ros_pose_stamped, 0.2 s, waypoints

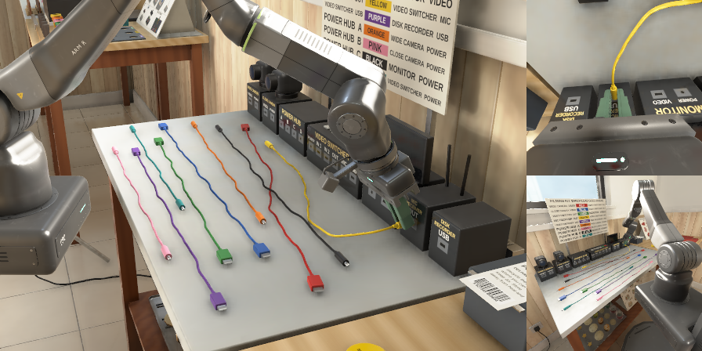R 770 -116 51, 42 18 -89, -38 92 0, 10. Camera 548 -1053 534, -1 92 -40, 100 1 0
pose: {position: {x: 0.7704, y: -0.1163, z: 0.0513}, orientation: {x: -0.190, y: 0.953, z: 0.048, w: 0.230}}
gripper: {position: 0.0104}

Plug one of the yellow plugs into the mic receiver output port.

pose: {position: {x: 0.7710, y: -0.1156, z: 0.0521}, orientation: {x: -0.190, y: 0.952, z: 0.049, w: 0.235}}
gripper: {position: 0.0274}
